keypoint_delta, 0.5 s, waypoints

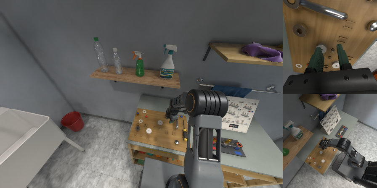R 239 686 434, 0 100 -1, 25 -1 -97, 34. Base. Camera 808, 0 68 74, 100 0 0

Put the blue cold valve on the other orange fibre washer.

R389506547473499485528500519
